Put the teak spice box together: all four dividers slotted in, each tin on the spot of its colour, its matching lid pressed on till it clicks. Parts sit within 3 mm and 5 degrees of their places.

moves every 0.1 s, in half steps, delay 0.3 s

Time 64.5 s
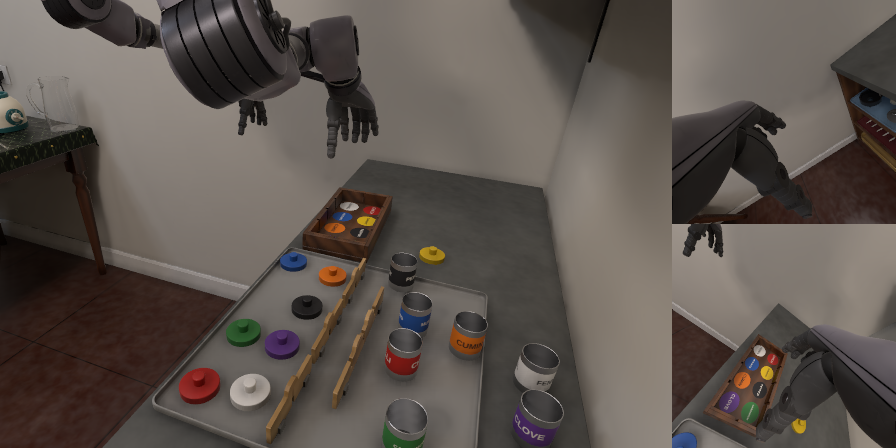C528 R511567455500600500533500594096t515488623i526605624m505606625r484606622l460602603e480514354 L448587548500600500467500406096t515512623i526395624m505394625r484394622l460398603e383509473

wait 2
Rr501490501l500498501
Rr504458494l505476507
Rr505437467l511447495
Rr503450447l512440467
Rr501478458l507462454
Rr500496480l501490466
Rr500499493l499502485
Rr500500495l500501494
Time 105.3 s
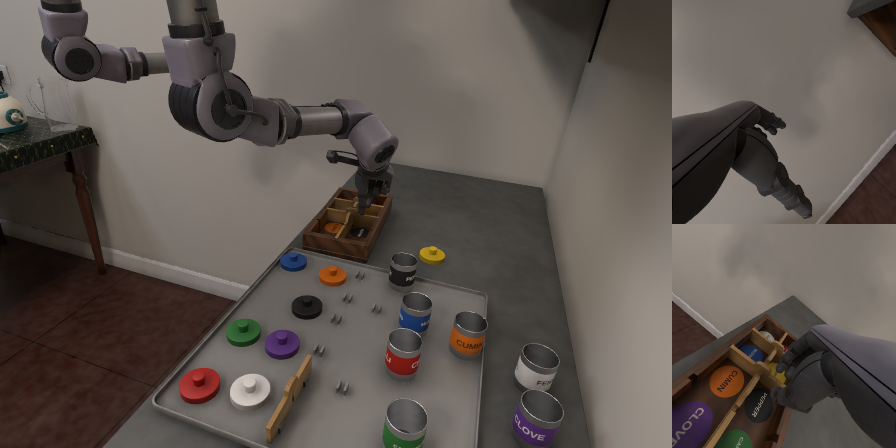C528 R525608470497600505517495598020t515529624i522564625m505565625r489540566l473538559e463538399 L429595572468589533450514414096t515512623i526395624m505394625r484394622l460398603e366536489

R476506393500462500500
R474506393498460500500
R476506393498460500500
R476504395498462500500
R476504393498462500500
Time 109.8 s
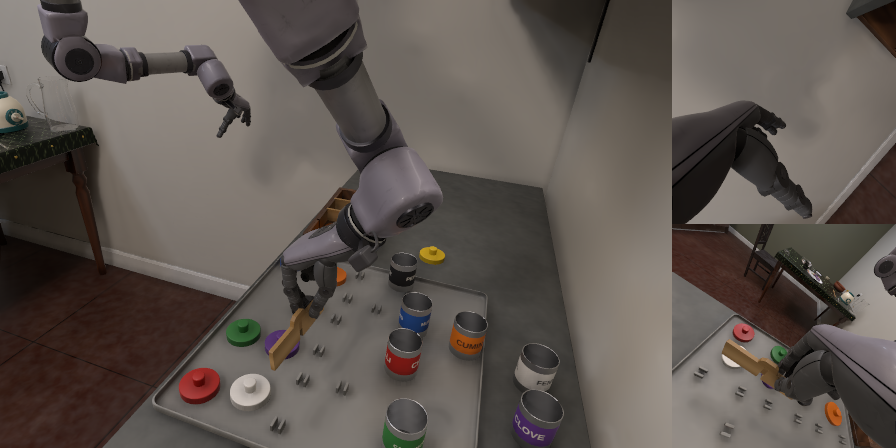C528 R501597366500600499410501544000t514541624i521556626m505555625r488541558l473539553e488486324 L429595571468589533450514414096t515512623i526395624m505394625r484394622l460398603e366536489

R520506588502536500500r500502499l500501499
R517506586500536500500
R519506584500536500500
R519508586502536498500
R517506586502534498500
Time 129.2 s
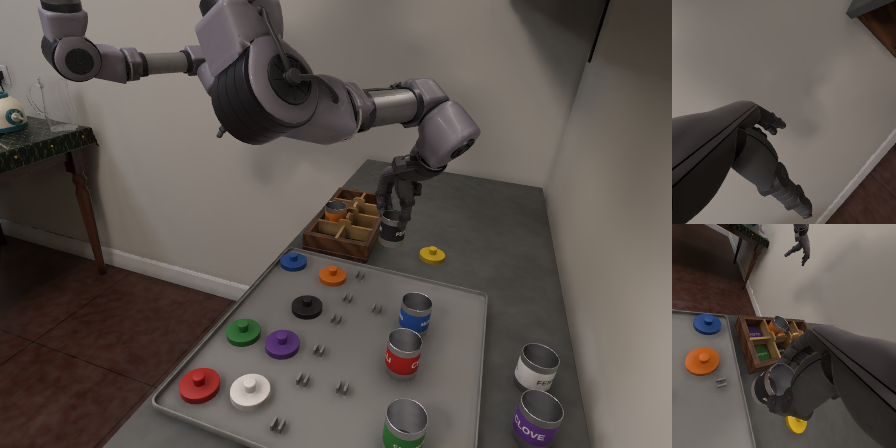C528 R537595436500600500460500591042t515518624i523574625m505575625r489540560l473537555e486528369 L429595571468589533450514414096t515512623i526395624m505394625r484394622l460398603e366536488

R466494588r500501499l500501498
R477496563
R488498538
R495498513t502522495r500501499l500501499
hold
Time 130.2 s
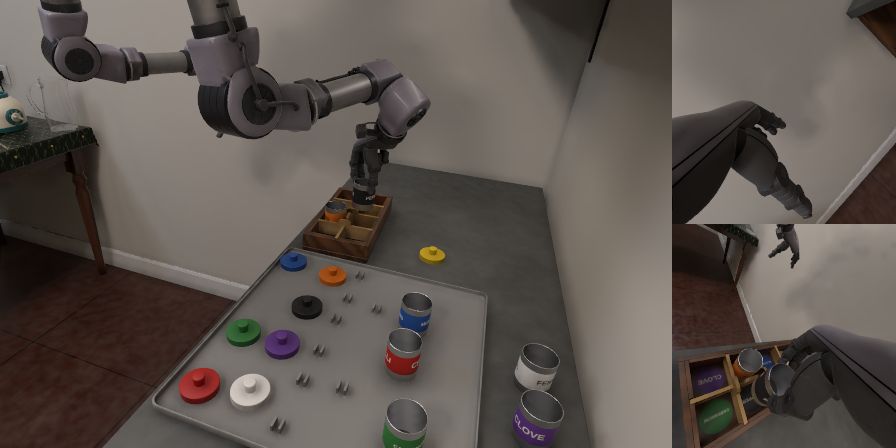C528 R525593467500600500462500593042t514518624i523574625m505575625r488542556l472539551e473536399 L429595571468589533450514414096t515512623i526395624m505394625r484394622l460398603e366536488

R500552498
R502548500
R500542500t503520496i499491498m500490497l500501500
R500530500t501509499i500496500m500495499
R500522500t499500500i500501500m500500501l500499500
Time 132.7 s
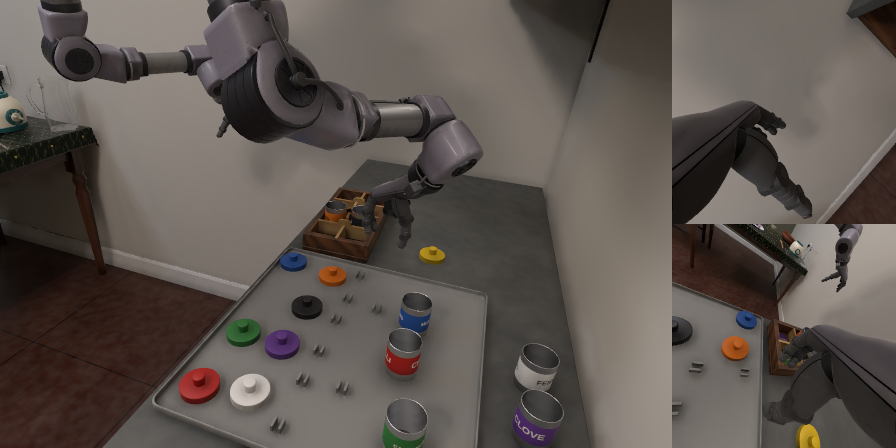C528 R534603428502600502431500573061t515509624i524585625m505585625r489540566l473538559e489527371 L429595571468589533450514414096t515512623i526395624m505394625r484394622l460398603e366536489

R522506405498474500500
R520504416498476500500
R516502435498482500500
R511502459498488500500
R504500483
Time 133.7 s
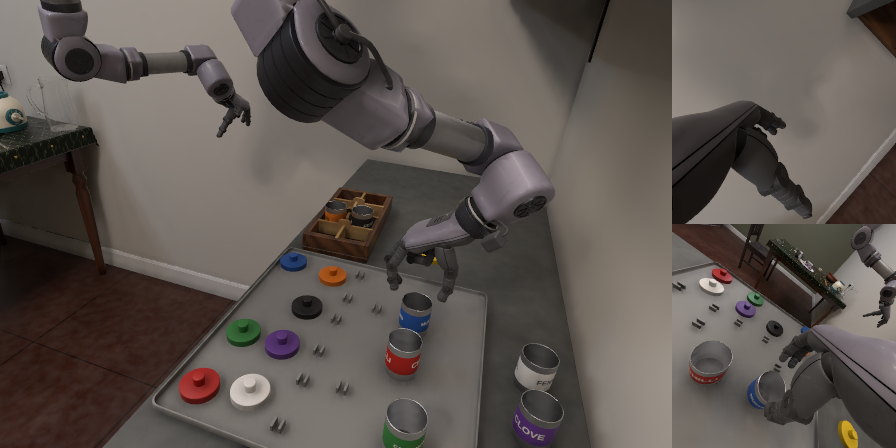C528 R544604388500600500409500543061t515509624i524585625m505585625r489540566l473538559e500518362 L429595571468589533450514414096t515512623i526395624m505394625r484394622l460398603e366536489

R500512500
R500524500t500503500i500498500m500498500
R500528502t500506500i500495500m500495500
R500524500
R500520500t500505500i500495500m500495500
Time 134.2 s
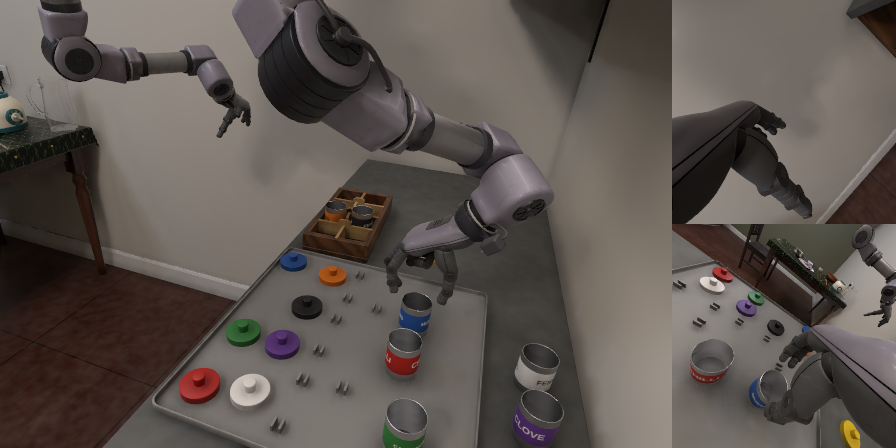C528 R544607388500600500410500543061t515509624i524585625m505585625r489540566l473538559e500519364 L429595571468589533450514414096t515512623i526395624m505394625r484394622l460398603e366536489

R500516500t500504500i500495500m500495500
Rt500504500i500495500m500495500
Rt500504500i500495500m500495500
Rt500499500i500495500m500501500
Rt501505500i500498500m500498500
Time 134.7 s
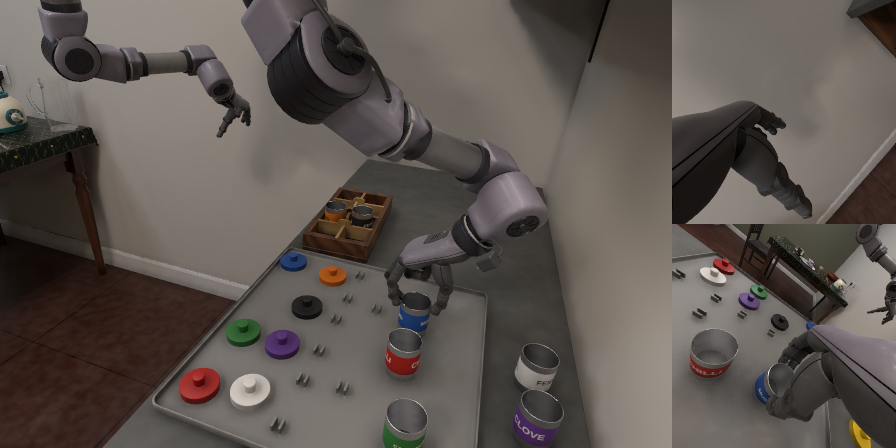C528 R544612388500600500410500543046t515516624i523577625m505577625r489540566l473538559e501521370 L429595571468589533450514414096t515512623i526395624m505394625r484394622l460398603e366536488

R500496500t501514498i500496499m500494498r500500498l500500498
R499470504t502522496i499492498m500490497r500500497
R496440511500502498500t502522496i499490498m500490497l500500497
R489424533500506498500t502522495i499489498m500489497r500500497
R482426564502510502500r500500497l500500498
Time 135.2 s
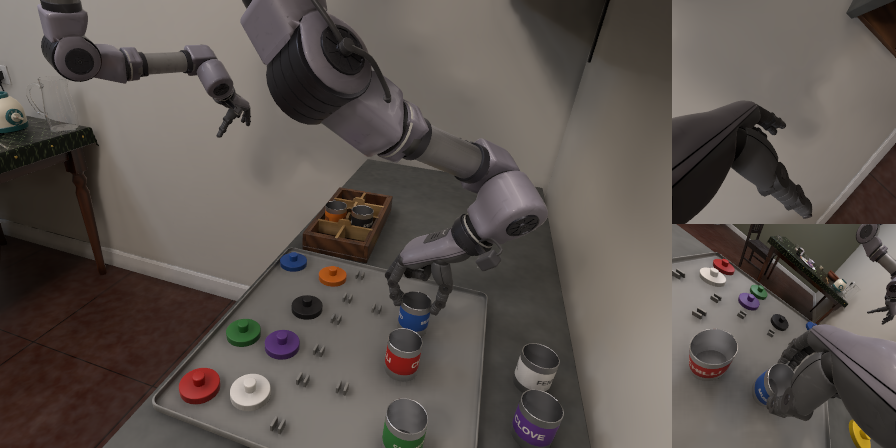C528 R544611388500600500410500543043t515517624i523575625m505576625r489540565l473538558e501521370 L429595571468589533450514414096t515512623i526395624m505394625r484394622l460398603e366536489

R475448588502512502500l500500498
R469472599500516502500i499489498m500488497r500500497l500500498
R467484606500516502500
R470486605502516500500r500501497l500501498
R471486607502516500500
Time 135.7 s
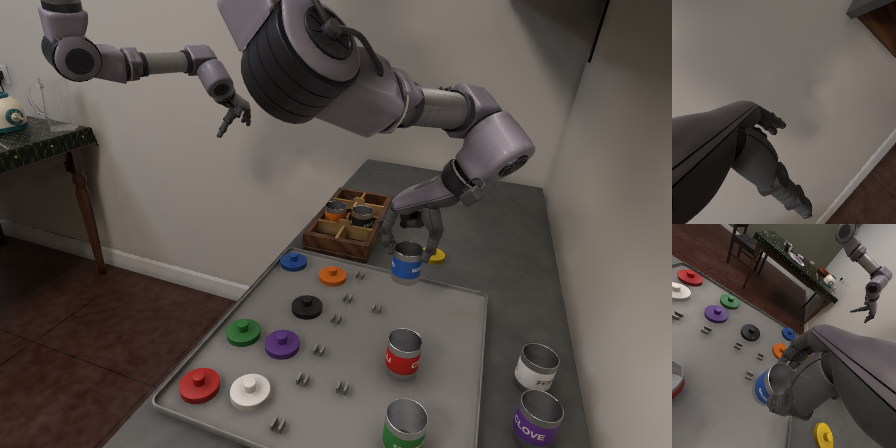C528 R539594403501600500413501550042t515518624i523575625m505575625r489540560l473538555e497517357 L429595571468589533450514414096t515512623i526395624m505394625r484394622l460398603e366536489

R468486606500516500500
R469486607500518502500t501521495r500501499l500501498
R468486606502518500500
R468486606502516500500
R468486606500516500500
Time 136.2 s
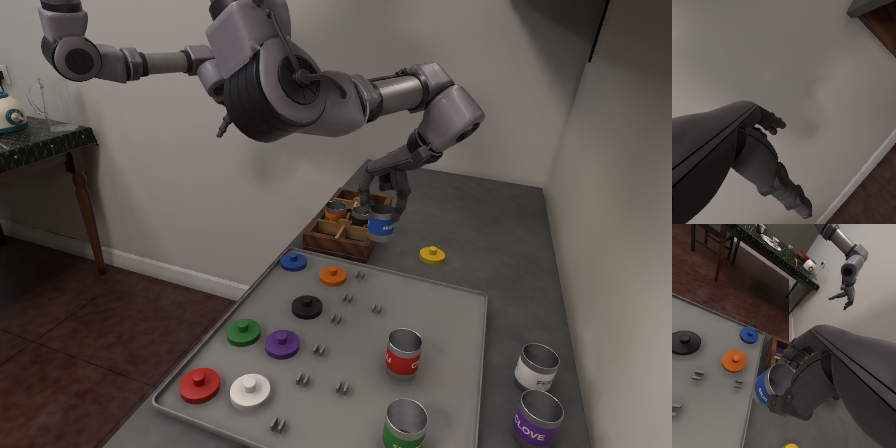C528 R530590432500600500422500563042t515518624i523575625m505575625r488541557l473539552e489527371 L429595571468589533450514414096t515512623i526395624m505394625r484394622l460398603e366536488

R469486607500516500500
R468486606500516500500
R470486603500516500500
R470488603500516500500
R473502590500514500500
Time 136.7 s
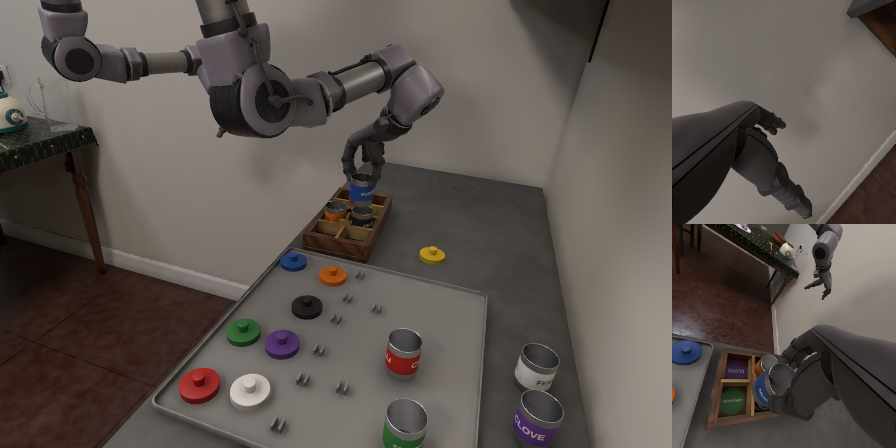C528 R522587462500600500433500574042t514518624i523575625m505575625r488542556l472539551e478535395 L429595571468589533450514414096t515512623i526395624m505394625r484394622l460398603e366536488

R476520577502512500500
R484538549502508498500
R493544522
R499530504
hold
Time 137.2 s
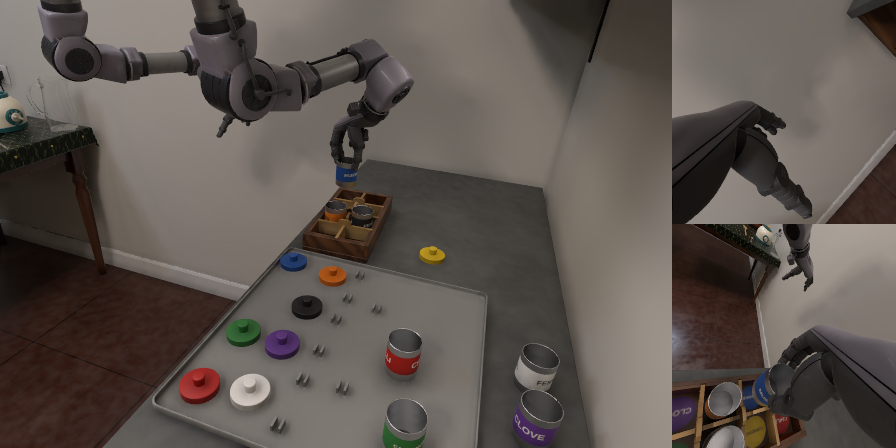C528 R515587485499600500443500582042t514518624i523575625m505575625r488542556l472539551e469535418 L429595571468589533450514414096t515512623i526395624m505394625r484394622l460398603e366536488

hold
hold
R500520498
R501540496
R501550496
R502552498
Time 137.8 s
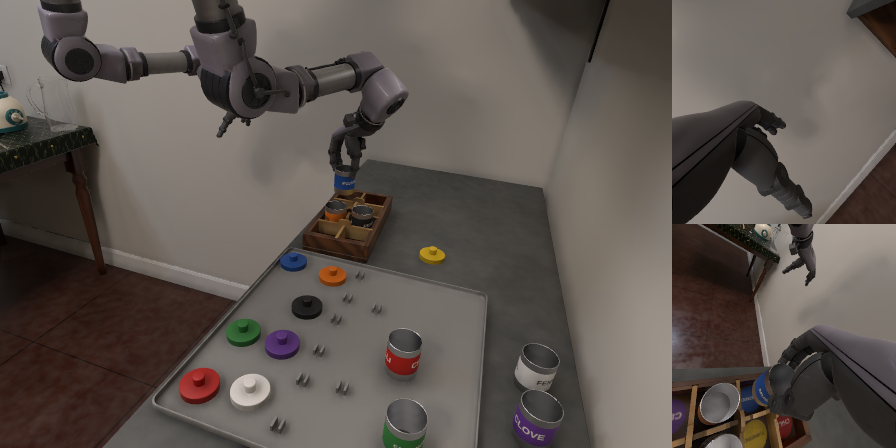C528 R514593488501600500444500583042t514518624i523575625m505575625r488542556l472539551e468534420 L429595571468589533450514414096t515512623i526395624m505394625r484394622l460398603e366536489

R500544500
R500536500t502516497i499492499m500491498r500501500l500501500
R500528500t501506500i500497500m500497500
R500520500t500499500i500501500m500501500r500499500l500499500
Rr500499500l500499500
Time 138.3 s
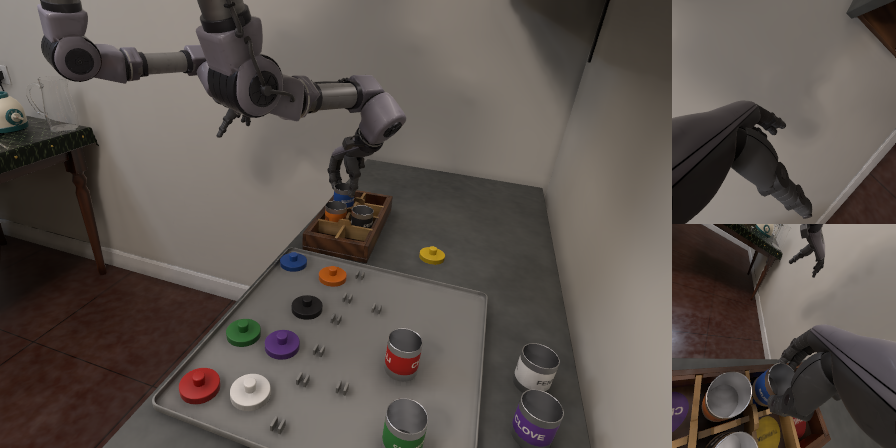C528 R514606487500600500444500583042t514518624i523575625m505575625r488542556l472539551e471533421 L429595571468589533450514414096t515512623i526395624m505394625r484394622l460398603e366536489

Ri500501500
Rt500500499i500501500m500501500
Rt500498500i500503500m500503500
Rt500494500i501506500m500507500r500499503l500499502
R502488498500502500500m500505500r500499505l500499504
R503458493500504500500t501497500r500499505l500500506
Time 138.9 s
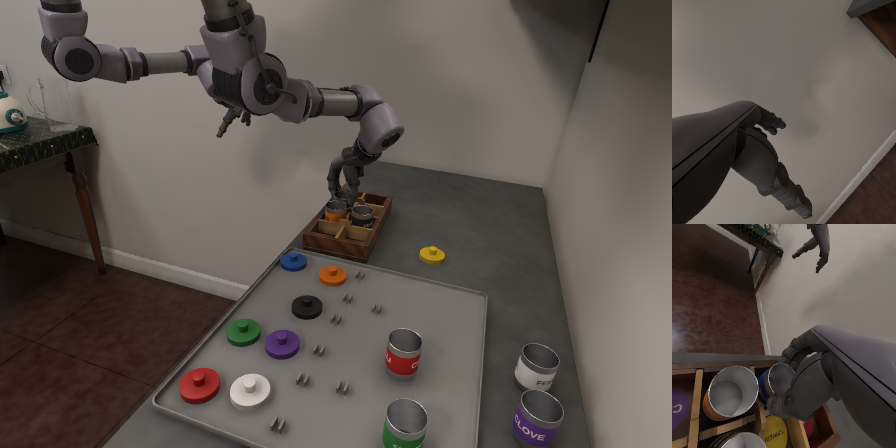C528 R514610487501600500444500583046t514516624i523577625m505577625r488542556l472539551e472533422 L429595571468589533450514414096t515512623i526395624m505394625r484394622l460398603e366536488

R505444478500510500500r500499506l500499505
R512452452500522500500t500498500i500503500m500502500l500499504
R515470431500532502500r500500504l500499503
R517488422500536502500i500502500
R519500422500538500500
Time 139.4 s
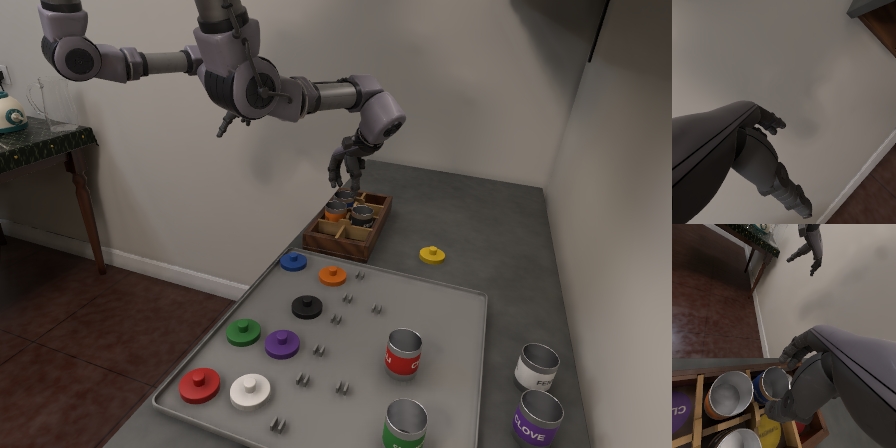C528 R515603485501600501447500585057t515511624i524582625m505583625r489540562l473538557e469534418 L429595572468589533450514414096t515512623i526395624m505394625r484394622l460398603e366536489

R521504419500538500500
R519504420500538500500
R519504422500538500500
R519504422500538500500
R519504422500538500500
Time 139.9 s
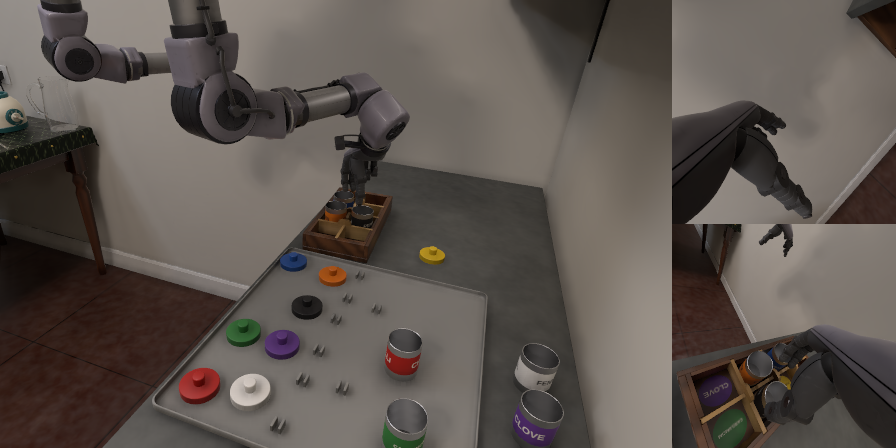C528 R520599464501600500478500598061t515509624i524585625m505585625r489540566l473537560e464538394 L429595571468589533450514414096t515512623i526395624m505394625r484394622l460398603e366536489

R521504419500538500500
R519504420500536500500
R519504422500536500500
R519504422500538500500
R521504421500538498500
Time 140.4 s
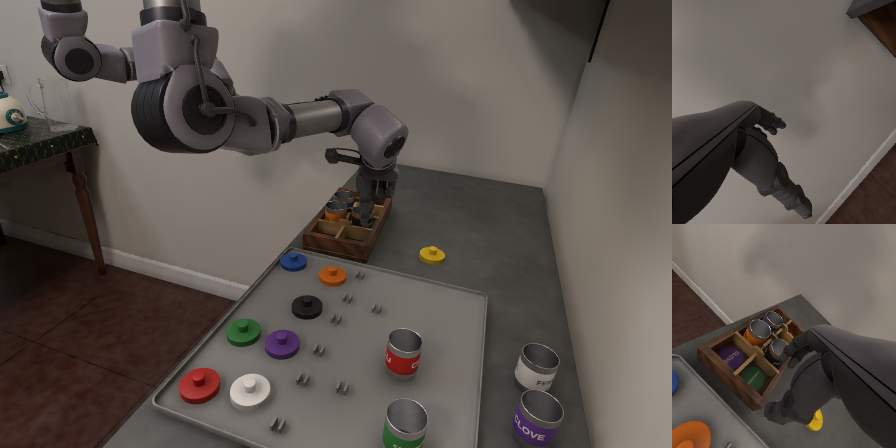C528 R525600445500600500511500599061t515509624i524585625m505585625r489540566l473537560e462533370 L429595571468589533450514414096t515512623i526395624m505394625r484394622l460398603e366536489

R519504422500538498500
R519504422500538500500
R519504422498536500500
R519504420498538500500
R519504422500538500500
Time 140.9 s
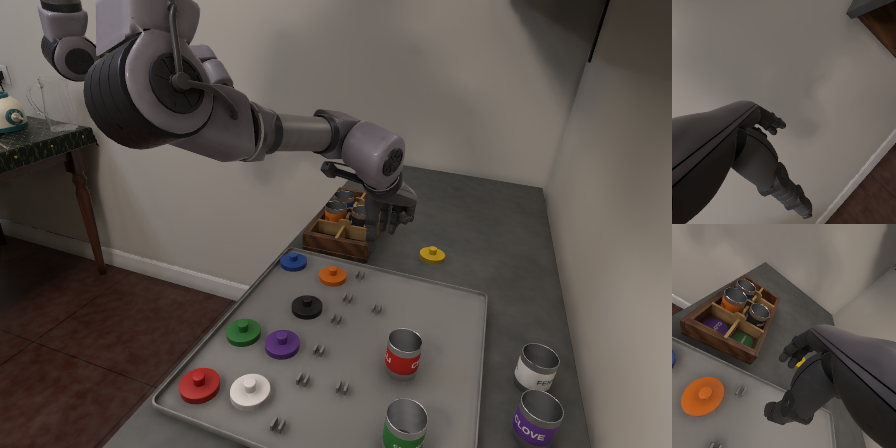C528 R530601423500600500545500589061t515509624i524585625m505585625r489540566l473537560e461524351 L429595571468589533450514414096t515512623i526395624m505394625r484394622l460398603e366536489

R519504420500538498500
R519504422500538498500
R519504422500538500500
R519504422500538500500
R521504421500540500500
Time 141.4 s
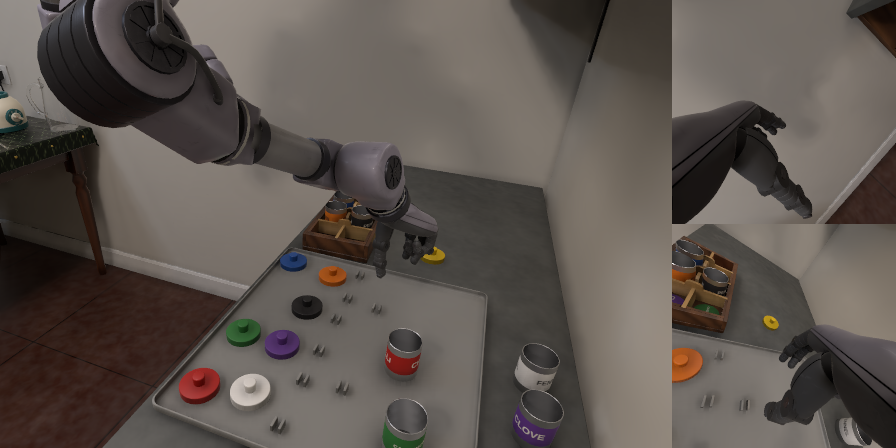C528 R536601399500600500576500565061t515509624i524585625m505585625r489540566l473537560e462515338 L429595571468589533450514414096t515512623i526395624m505394625r484394622l460398603e366536489

R520504424500540500500
R520502424500538498500
R519502422500538498500
R519504422500538500500
R519504422500538500500
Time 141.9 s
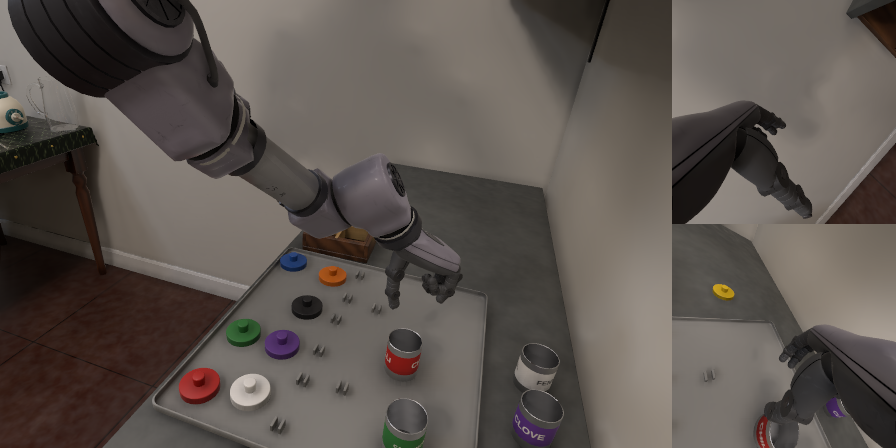C528 R542602377500600500594500534061t515509624i524585625m505585625r489540566l473537560e465507331 L429595571468589533450514414096t515512623i526395624m505394625r484394622l460398603e366536489

R521502419500540500500
R519502422500538500500
R519504422500538500500
R519504422500538500500
R521502421500538500500
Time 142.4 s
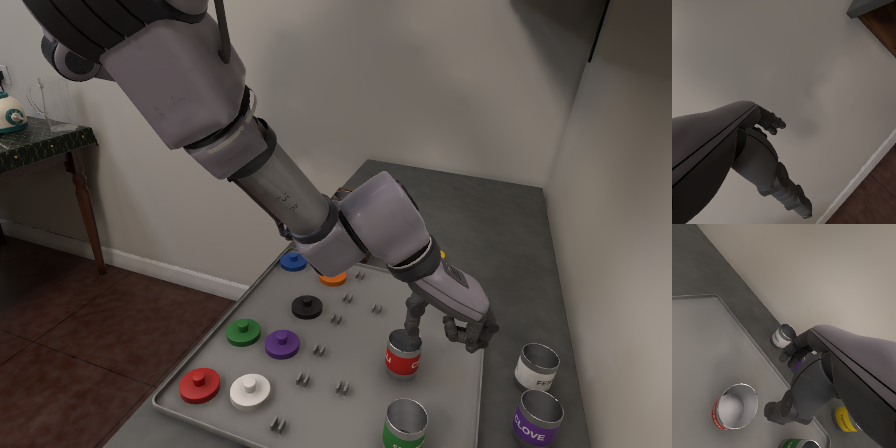C528 R547603355500600500600500498061t515509624i524585625m505585625r489540566l473537560e470500327 L429595571468589533450514414096t515512623i526395624m505394625r484394622l460398603e366536489

R519502422498538500500
R519504422498538498500
R519504422500538498500
R519502422500538500500
R519502422498538500500
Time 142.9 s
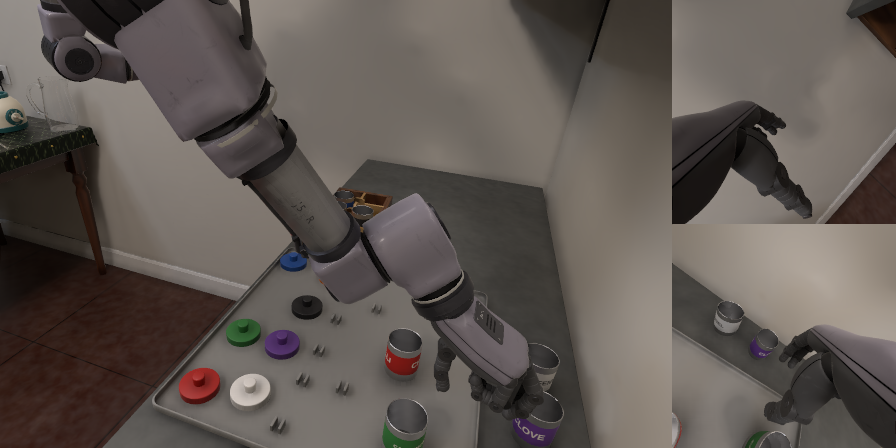C528 R553604334500600500593500463061t515509624i524585625m505585625r489540566l473537560e474498326 L429595571468589533450514414096t515512623i526395624m505394625r484394622l460398603e366536489

R520502424498536500500
R520504424498536500500
R519502430498534500500
R515502447500526500500
R509502465498516500500
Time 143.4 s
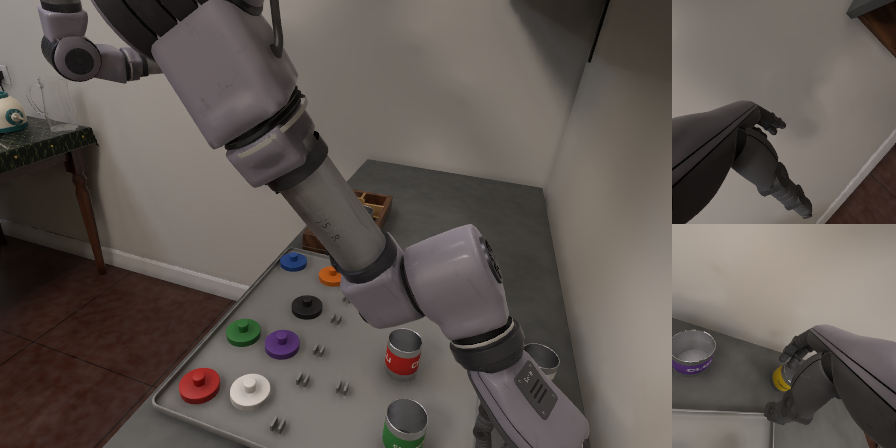C528 R558605312500600501573500432061t515509624i524585625m505585625r489540566l473537560e479501330 L429595571468589533450514414096t515512623i526395624m505394625r484394622l460398603e366536489

R505500485498508500500
R502500498
hold
hold
R500512502
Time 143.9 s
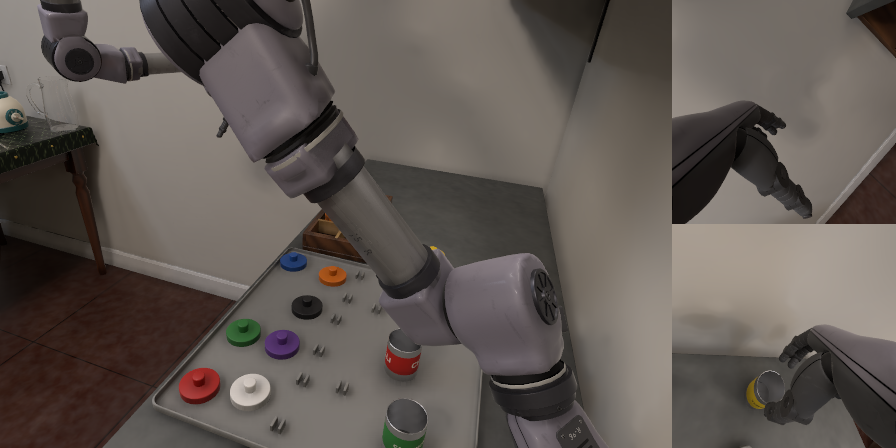C528 R561605299500600500557500418061t515509624i524585625m505585625r489540566l473537560e485505335 L429595571468589533450514414096t515512623i526395624m505394625r484394622l460398603e366536488

R500524502t500503500i500498500m500498500
R499528504t500506500i500495500m500495500
R498526502m500495500
R500522500t500505500i500495500m500495500
R500516500t500504500i500495500m500495500
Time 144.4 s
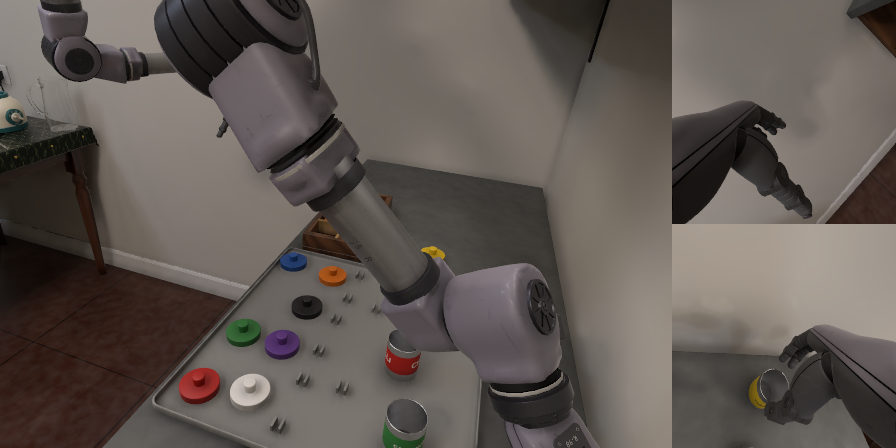C528 R561609299500600500557500418059t515510624i524584625m505584625r489540566l473537560e486508339 L429595571468589533450514414096t515512623i526395624m505394625r484394622l460398603e366536488

Rt500504500i500495500m500495500
R500502500t500504500i500495500m500495500
Rt501502500i500499500m500498499
Rt501511499i500496500m500496499r500500498l500501498
R500496500t502520497i499492499m500492498r500500497l500500497
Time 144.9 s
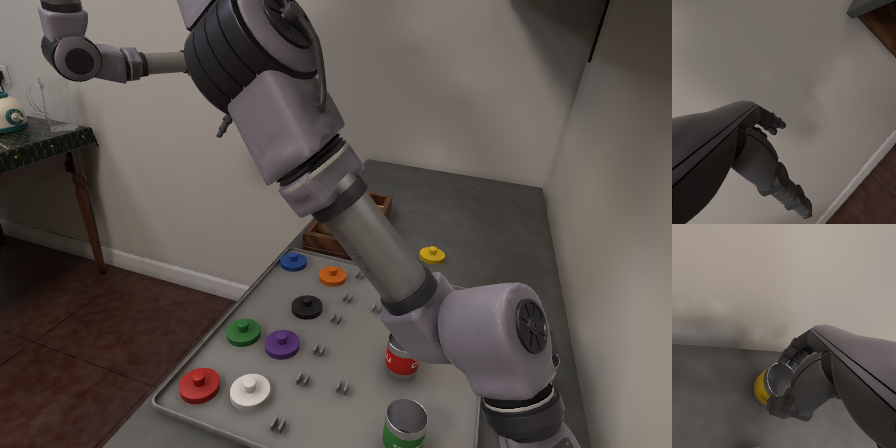C528 R561613300500600500557500418045t515516624i523577625m505576626r489540566l473537560e488514346 L429595571468589533450514414096t515512623i526395624m505394625r484394622l460398603e366536488

R500468502500498500500t502522496i499490498m500491497
R500438510500494500500t501522496i499487498m500488497r500500497l500500498
R493430534500484500500t501522495r500500497l500500498
R490442564500472500500l500500498
R484464582502464500500r500500497l500500498
R483482586502462502500
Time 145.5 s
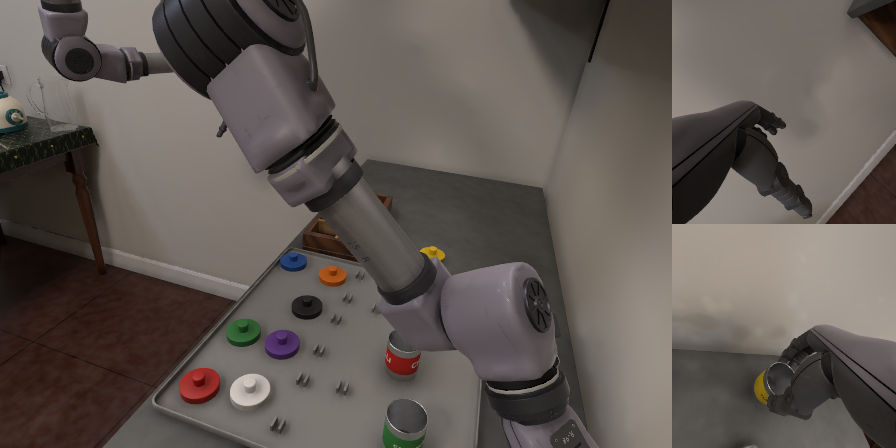C528 R561606300500600500559500419042t515518624i523576626m505575625r489540563l473537556e485506336 L429595571468589533450514414096t515512623i526395624m505394625r484394622l460398603e366536489

R485490587502460502500t503522495r500501497l500501498
R487492587502460500500
R486492583502462500500
R484492586502460502500r500501498l500501498
R486492583500460502500
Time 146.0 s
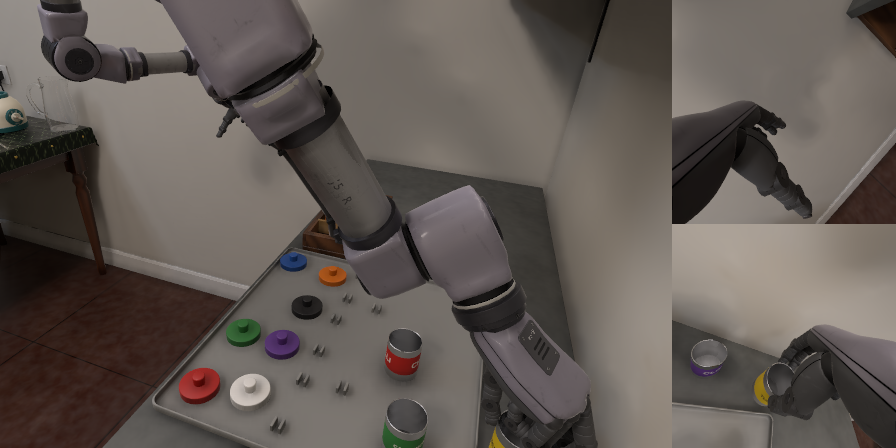C528 R558597321500600499581500442042t514518624i523575626m505575625r488541559l473538554e482490324 L429595571468589533450514414096t515512623i526395624m505394625r484394622l460398603e366536489

R486492583500462500500
R484492586502462500500
R486492583502462500500
R488492583500462500500
R486492585500462500500
